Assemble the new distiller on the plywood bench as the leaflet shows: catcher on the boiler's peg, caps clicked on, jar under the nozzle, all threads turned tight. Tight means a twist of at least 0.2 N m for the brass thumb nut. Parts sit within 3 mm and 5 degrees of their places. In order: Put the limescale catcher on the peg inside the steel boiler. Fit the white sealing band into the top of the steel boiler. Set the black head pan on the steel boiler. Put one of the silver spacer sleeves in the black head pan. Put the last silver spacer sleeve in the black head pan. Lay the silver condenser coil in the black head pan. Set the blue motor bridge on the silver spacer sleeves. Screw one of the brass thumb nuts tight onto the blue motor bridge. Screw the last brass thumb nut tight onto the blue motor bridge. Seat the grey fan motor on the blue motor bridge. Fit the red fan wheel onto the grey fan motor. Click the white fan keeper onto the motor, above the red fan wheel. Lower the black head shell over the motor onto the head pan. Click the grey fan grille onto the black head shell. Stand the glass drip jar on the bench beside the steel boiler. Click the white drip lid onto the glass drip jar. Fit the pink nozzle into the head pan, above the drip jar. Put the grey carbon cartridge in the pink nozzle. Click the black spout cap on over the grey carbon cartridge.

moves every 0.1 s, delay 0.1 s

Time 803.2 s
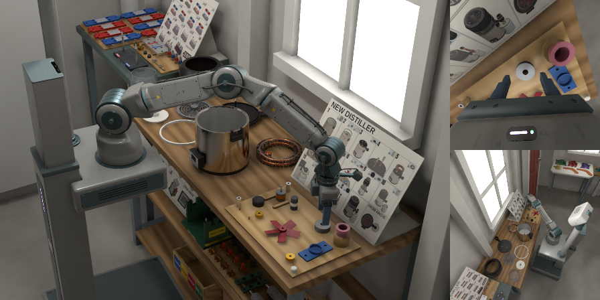C533 R580827664500600500505500400064e508733702

hold
hold
R500511499
R500521499
R500526499
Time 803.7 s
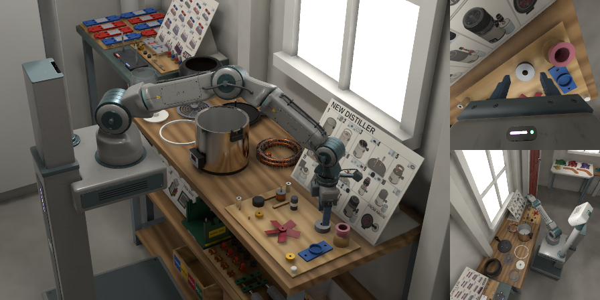C533 R580830664500600500505500400064e509735701

R501520500
R500511500
hold
R500500500
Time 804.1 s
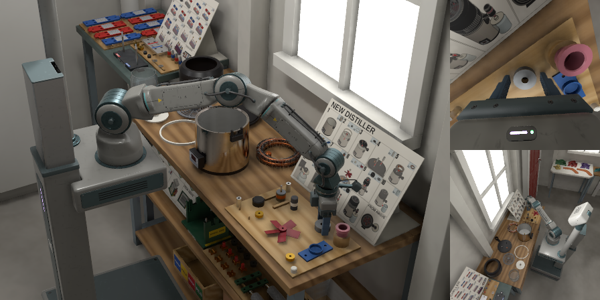C533 R580837664500600500505500400064e510738701

hold
R500500501500500500470
R500500500
R500500500
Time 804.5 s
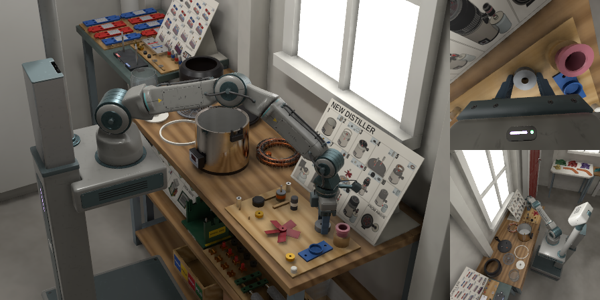C533 R580837664500600500505500400047e510738701

hold
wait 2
R498486502
R495472506500499500500e495478511
R484463519500497500500
